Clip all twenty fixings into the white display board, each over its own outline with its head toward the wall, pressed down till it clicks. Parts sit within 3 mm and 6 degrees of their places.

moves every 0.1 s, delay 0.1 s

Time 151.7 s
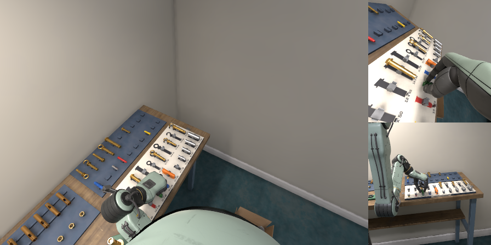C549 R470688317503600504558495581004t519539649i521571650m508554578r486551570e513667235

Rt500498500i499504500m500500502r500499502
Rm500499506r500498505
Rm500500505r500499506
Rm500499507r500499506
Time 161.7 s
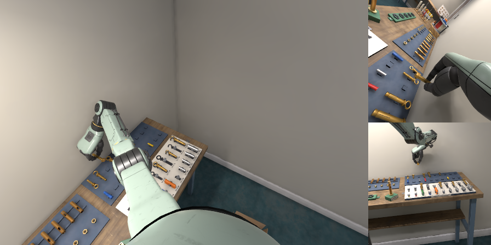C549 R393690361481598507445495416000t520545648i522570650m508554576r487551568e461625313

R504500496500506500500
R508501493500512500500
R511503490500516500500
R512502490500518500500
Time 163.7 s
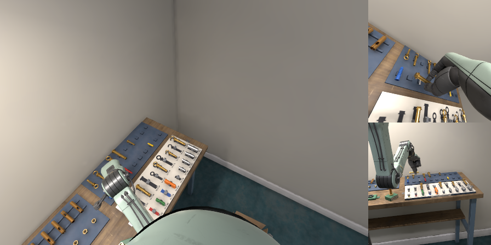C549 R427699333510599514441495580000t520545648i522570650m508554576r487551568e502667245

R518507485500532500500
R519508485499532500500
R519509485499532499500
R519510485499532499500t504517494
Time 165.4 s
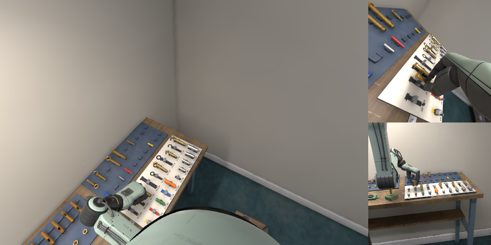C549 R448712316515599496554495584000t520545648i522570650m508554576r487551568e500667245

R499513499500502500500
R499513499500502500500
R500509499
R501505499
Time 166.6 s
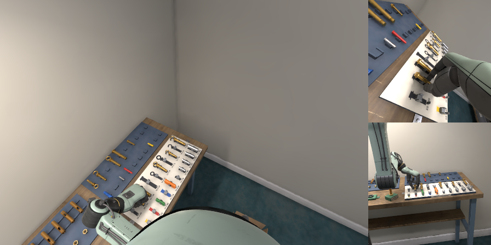C549 R448718315515599496556495582002t520542649i522573650m508554576r487551568e500667245

Rt500498500m500500501r500500501
Rt500497500i499501500m500500502r500498505
Rm500499509r500497508
Rt499497500m500499506r500498508
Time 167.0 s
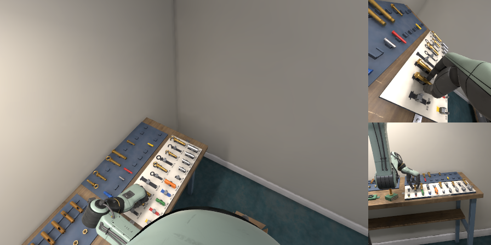C549 R448718315515599496556495582005t520539648i521574650m508553579r487549573e500667245

Rm500499509r500499506
Rm500500506r500500504
Rm499500505
R500498500
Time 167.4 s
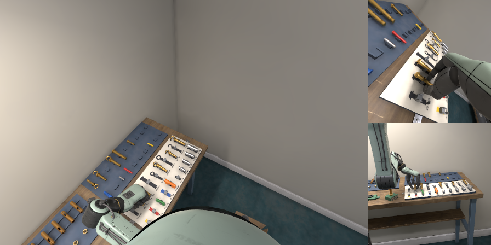C549 R448718315515599496556495582007t519537648i521575650m508552588r487548579e500667245

R500490500500499500500m500500501
R498482499499497501500m500500501
R490485496498495501500
R483494493497495501500
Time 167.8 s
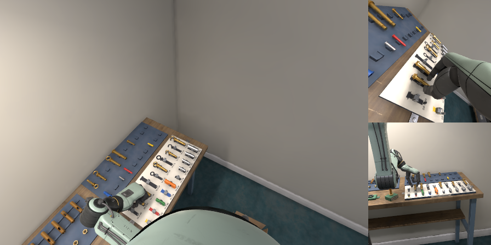C549 R446712314514599495553497585007t519537648i521575650m508552589r487548579e499667246

R487500495498497501500
R496505499
R501509500
R503511500
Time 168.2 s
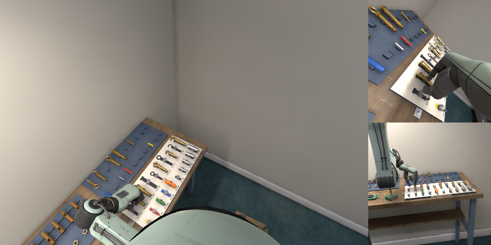C549 R443714313513599494551498586006t519537648i521574650m508552589r487548579e498667246

R503513499
R503516498i499502501
R502517498i499504501
Ri499505502
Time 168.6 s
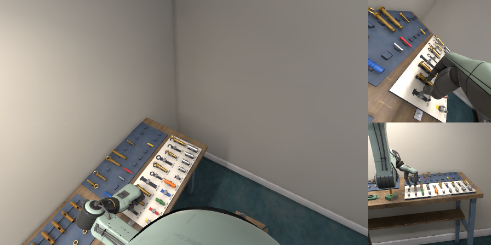C549 R443714315513599497551496586005t519537648i521571649m508552589r487548579e498667247

hold
Ri499506503
R502514498i499507503
R502502498i498508503
R500489500t500499500i498510503
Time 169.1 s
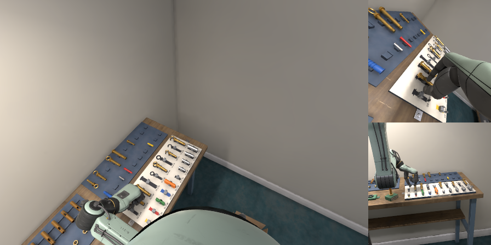C549 R443714314513599496551497586006t519537648i521573650m508552589r487548579e499667246

R493481510
R484479521500501501500i500500499
R475485532502501501500i500496498
R467493540502501500500i500496498
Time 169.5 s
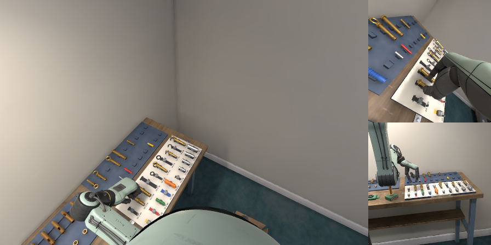C549 R437706322512599495551498586009t519537648i520577651m508552590r487548579e489666252

R464499543502502500500i500499499
R465503543502502501500
R469508539502501501500
R474511532503501501500
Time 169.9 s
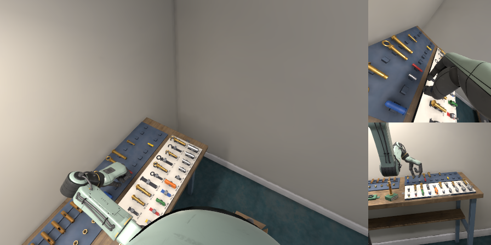C549 R422708340513599497553496584009t519536648i521576650m508552590r487548579e473660265

R482514521
R490514511
R496510504
hold
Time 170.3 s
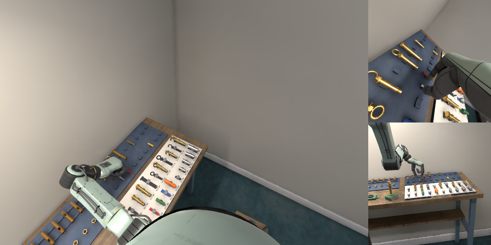C549 R417713347512599499554495584009t519536648i521576650m508552590r487548579e467657269

hold
hold
R500501500
hold
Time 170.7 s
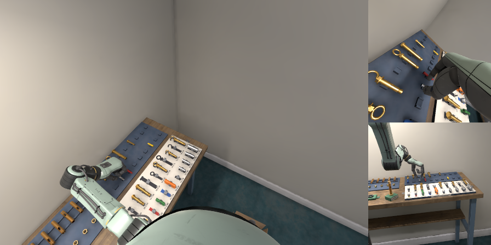C549 R417713347512599499554494584009t519536648i521576650m508552590r487548579e467657269

hold
hold
R500507500500500501500
R500514500
R501515500
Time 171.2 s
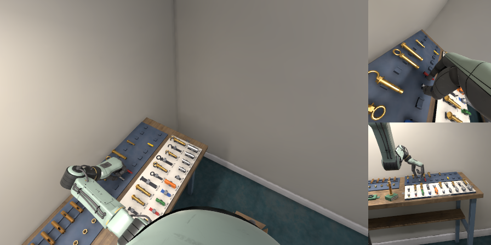C549 R417715347511599499554495584009t519536648i521576650m508552590r487548579e467657269

R500511500t500501500
R500507500t500504500i500497500
R500504500
R500502500t500504500
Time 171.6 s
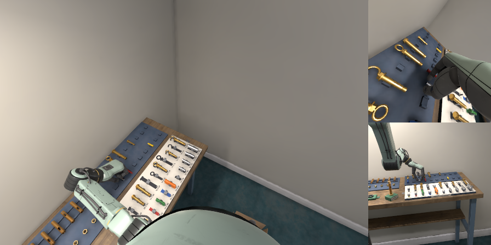C549 R417720347511599499554495584006t519539648i521574650m508552590r487548579e467657269

Rt500504500i500497500
Rt500501500i500497500
Rt500498500i500497500
Ri500496500
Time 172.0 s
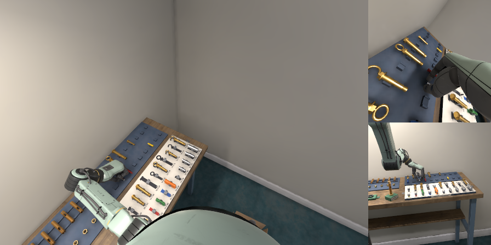C549 R417720347511599499554495584002t519541649i521571650m508552590r487548579e467657269

Rt500503500i500499500
Rt501507498i501496498m500500497r500500498
Rm500500496r500500496
R501498499i501496499
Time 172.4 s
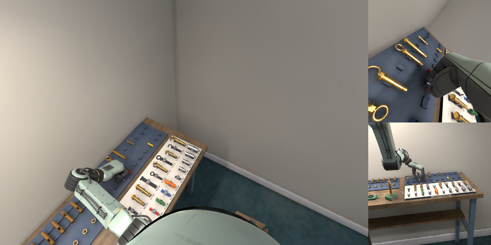C549 R417720347511599499554495584000t520542648i522569649m508552588r487548578e467657269

R505489500t500505499m500500496r500500496
R511479500m500500496r500500497
R526473501t500503500m500500496r500500497
R541473501t500504499i500496498m500500496r500501497
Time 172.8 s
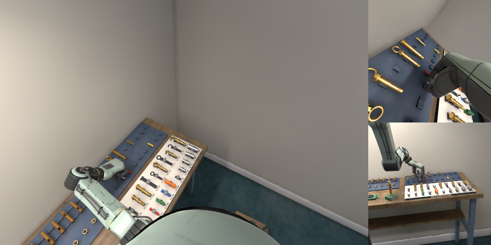C549 R420714347511599499554495584000t520543648i522569650m508553583r487549573e472659267

R551477501t500505499i500494498m500500496r500501497
R555484500t501507498i501494498r500501497
R556490501t501508498i501493498m500501497r500501498
R557493501t501510497i501492497r500501498
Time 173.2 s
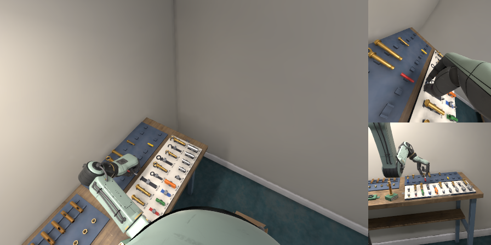C549 R442705347510599499554495584000t519543648i522568649m508553579r487550570e487664260

R557497501t501510497i501490497m500501498r500501498
R556500501r500501499
R557503501t502510497
R555507501t502511497
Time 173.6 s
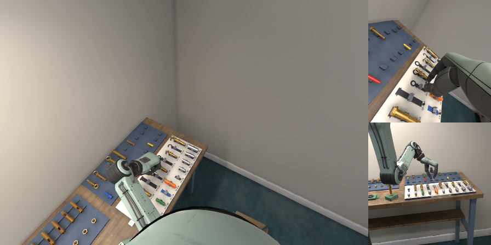C549 R467703348510599499554496584000t519544648i522568649m508554576r487551568e499667251

R550511500
R542514500
R528516500
R515516501
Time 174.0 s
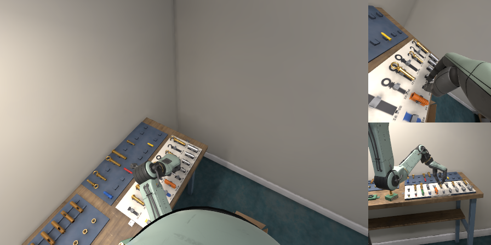C549 R488709348510599498554496584000t519544648i522568650m508554576r487551568e504667243

R506511500t501508497i501492497m500500499r500501499
R501504500t501505499i501495499
Rt501503499i501497499m500500501r500500501
Rt501504499r500499502
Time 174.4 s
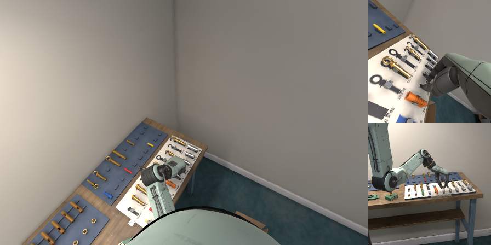C549 R491712348511599499554495584000t519544648i522568650m508554576r486552567e505667242

Rm500499502
Ri500496499m500499502r500499501
R500501500
R500506500
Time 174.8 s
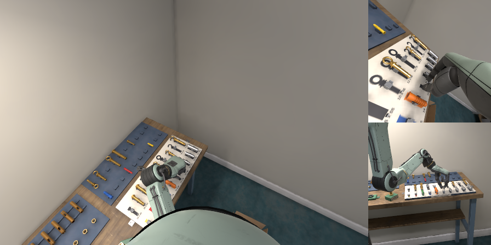C549 R491712348511599499554495584000t520544648i522569650m508553578r487551569e505667242

R500512500
R501512500
R501509500
R501506500
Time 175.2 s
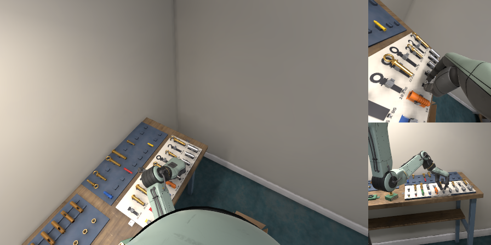C549 R491717348511599499554495584000t520544648i522569650m508553578r487551569e505667241

Rt500504499
R501501500t500501500i500499500
Rt499500500i500501500
Rt500499500
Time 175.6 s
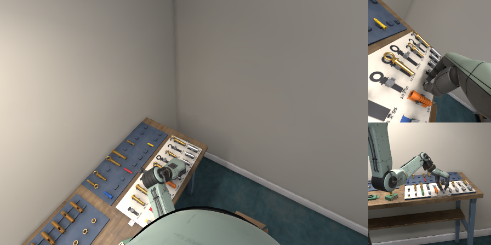C549 R491718348511599499554495584000t520543649i522569650m508553578r487551569e505667241

Ri500501500
Rt500499500i500501500
Rt499498500i499503500
Rt499497500
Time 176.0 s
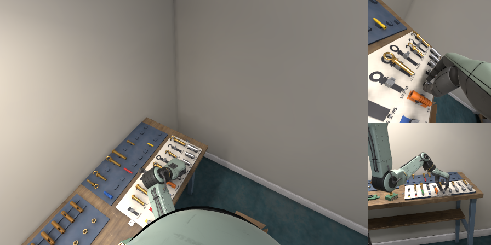C549 R491718348511599499554495584001t520541649i522570650m508553579r487551569e505667241

Rt499498499i500502500
hold
Ri500501500m500500502r500499505
Rt500500501r500499507
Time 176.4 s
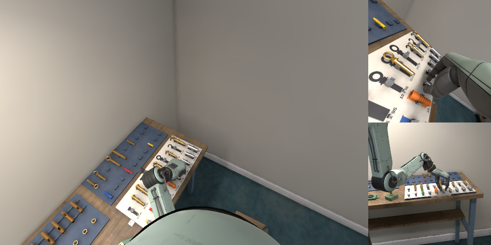C549 R491718348511599499554495584005t520539648i522573650m508553579r487550569e505667241

Rm500499509r500499507
Rr500499505
Rm500500506r500499503
R500498500m500500503r500499502
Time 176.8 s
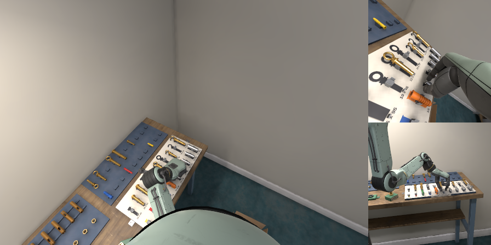C549 R491718348511599499554495584004t520539649i521573650m508552587r487549578e505667241

R500491499499499500500t500499500m500500502
R500484497499498501500r500500501
R501486489498498501500
R502494482497498501500
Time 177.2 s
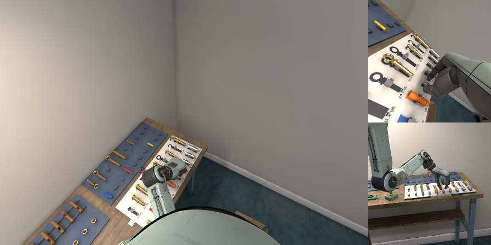C549 R491713347510599498553496585005t519538649i521573650m508552589r487548579e505667239

R501501486498498501500
R500504495
R500505500
R500505501500500500500
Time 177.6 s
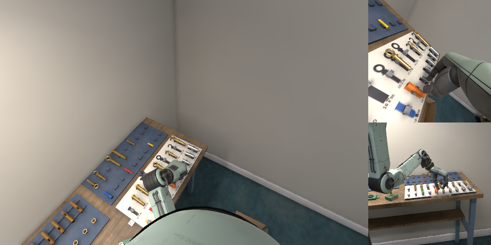C549 R491713342509599496551499586005t519538649i521573650m508552589r487548580e506667237

R501503500
R502503498
R502506498i500501501
R501510499i499502501
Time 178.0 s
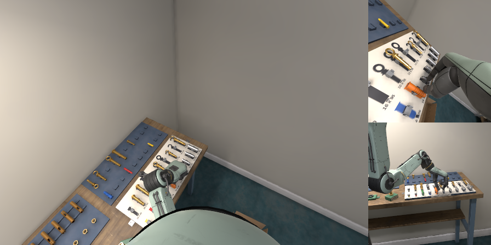C549 R492714342509600497551498586005t519538649i521572650m508552589r487548580e507667236

R501514499
R502517498i499504501
R501517498i499506502
R501517498i499507502
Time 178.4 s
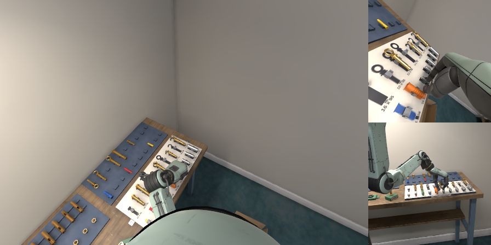C549 R492715344509600499551496586003t519538649i522569649m508552589r487548580e507667237

Ri498509503
Ri498510503
R500514497i498512503
R500502497i498513503
R499488498497498500500t500499500i498514503
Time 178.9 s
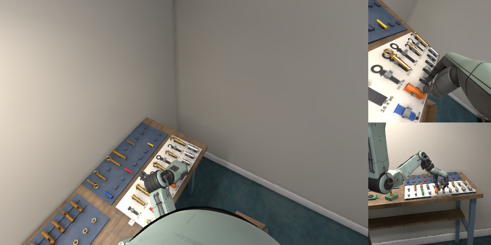C549 R492714343509600499551496586004t519538649i521571649m508552590r487548580e507667236

R489480500498490499500t500498500i498512502
R476479499498481499500i500498499
R465486498499473498500i501494499
R458491499500468497500i501494499
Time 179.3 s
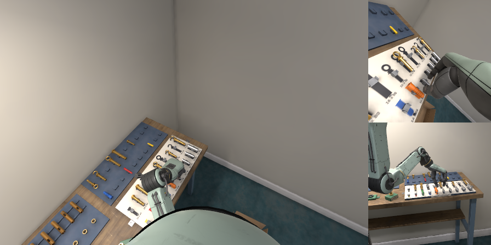C549 R485707342512599498532498595010t519537649i520580651m508552590r487548580e507667236

R455494499500466497500
R456496499500466497500
R456497499501466498500
R456497498501466498500
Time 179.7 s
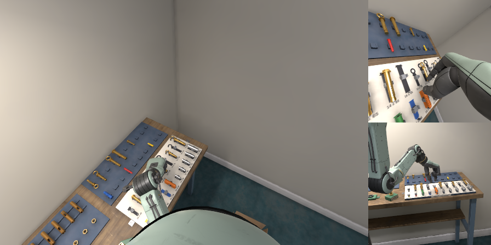C549 R466704341517598506481498598009t519537649i521577651m508552590r487548580e508667237

R457498498501466498500
R457499498502465498500
R457500499502465499500
R457500498502466500500
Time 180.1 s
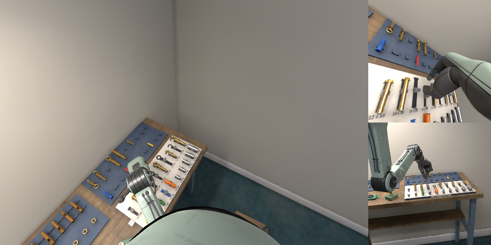C549 R447703341516597517434498575009t519537649i521577651m508552590r487548580e505667242

R457500498502466500500
R458501498503466500500
R458502499503465500500
R458502499502465500500
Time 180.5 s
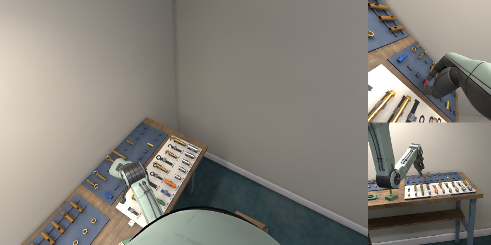C549 R427704341506596527405497532009t519537649i521577651m508552590r487548580e499667251

R458502500502466501500
R458503500503466502500
R459504500503465502500
R459505500502466502500
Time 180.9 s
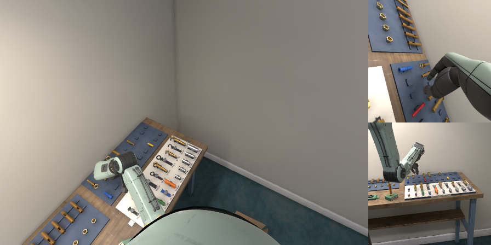C549 R408705341491595531402497480009t519537649i521577651m508552590r487548580e488663266

R461505500501468502500
R464506500501470502500
R469507501501473502500
R473507500501478502500
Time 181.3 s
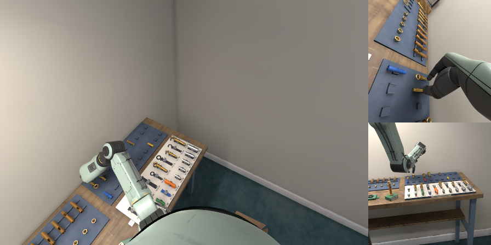C549 R391707341475593526422496437009t519537649i521577651m508552590r487548580e475655282

R476507500501481502500
R481510500501484502500
R486512501500488502500
R492509501500493501500
